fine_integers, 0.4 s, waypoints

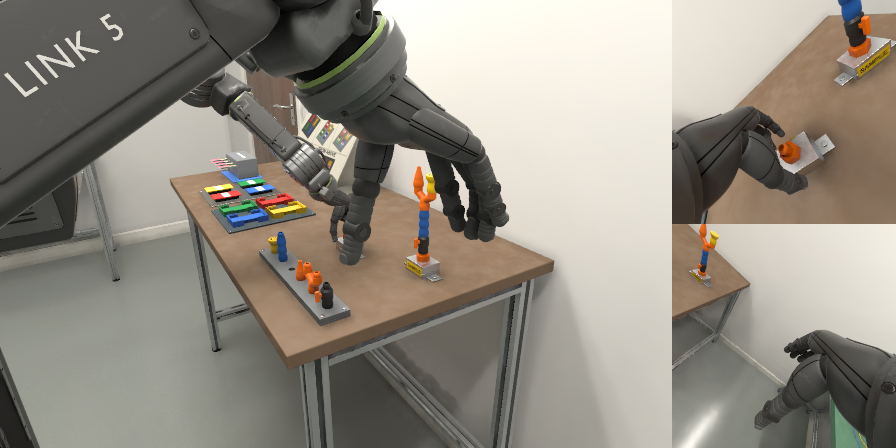R 360 -465 312, 0 0 -100, 100 0 0, 81, tips 13 -10 103, 18 89 104, 3 89 105, -11 90 102, -24 88 86. L 615 119 46, 0 0 -100, -100 -8 0, 41, tips 13 -3 104, 12 -76 106, 6 -37 63, -8 -34 55, -18 -33 50. Base. Camera 184 -703 439, 41 84 -37, 89 -45 -4
35999,-46480,31212,-22183,-22198,-5,8060,1254,-1028,10332,1775,8898,10427,331,8947,10526,-1055,8989,10218,-2367,8784,8576,61492,11922,4599,23068,-21291,-57,4069,1283,-299,10443,1234,-7570,10567,556,-3687,6267,-806,-3403,5517,-1767,-3274,4989,0,0,0

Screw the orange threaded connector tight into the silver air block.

35997,-46445,31225,-22192,-22208,-3,8060,1253,-1026,10332,1776,8898,10428,330,8947,10526,-1056,8989,10218,-2367,8783,8577,58892,11528,4363,23068,-21300,-46,4057,1282,-309,10444,1238,-7509,10559,557,-3688,6277,-811,-3402,5495,-1746,-3269,4993,-5,-7,2
